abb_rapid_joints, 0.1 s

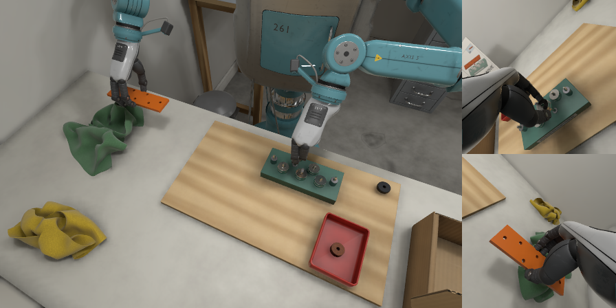R joints 96 92 -86 137 59 -70 61, 419 -373 109, 0 0 -100, 98 -18 0, 40, tips 14 19 124, 21 73 125, 4 74 125. L joints 93 32 -87 120 49 -84 78, 488 63 86, 0 0 -100, -98 19 0, 11, tips 15 -29 124, 15 -64 125, 7 -45 63. Torso joints 265. Base. Camera 852 28 592, -53 -19 -83, -27 96 -5
T_ROB_R: MoveAbsJ [95.7,92.2,-86.2,136.5,58.7,-69.9,60.7], vmax, fine, tool0;
T_ROB_R: g_MoveTo 39.6;
T_ROB_R: Set_thumb [13.9,19.0,124.3];
T_ROB_R: Set_index [21.5,73.1,124.9];
T_ROB_R: Set_middle [3.5,74.0,125.3];
T_ROB_L: MoveAbsJ [92.7,31.7,-87.4,119.5,48.7,-83.7,78.3], vmax, fine, tool0;
T_ROB_L: g_MoveTo 10.6;
T_ROB_L: Set_thumb [15.0,-28.9,123.9];
T_ROB_L: Set_index [15.1,-64.1,124.7];
T_ROB_L: Set_middle [6.8,-44.8,62.9];
Set_torso [265.5];
Set_base [0.0,0.0,0.0];

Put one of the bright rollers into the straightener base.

T_ROB_R: g_MoveTo 24.7;
T_ROB_R: Set_thumb [15.0,38.0,120.3];
T_ROB_R: Set_index [20.4,60.0,122.0];
T_ROB_R: Set_middle [3.6,67.3,123.6];
T_ROB_L: MoveAbsJ [92.5,31.5,-87.6,119.4,48.4,-83.7,78.4], vmax, fine, tool0;
T_ROB_L: g_MoveTo 0.0;
T_ROB_L: Set_thumb [16.1,-40.2,120.9];
T_ROB_L: Set_index [17.0,-53.6,121.7];
T_ROB_L: Set_middle [6.8,-44.3,63.1];
Set_base [-0.1,0.0,0.0];
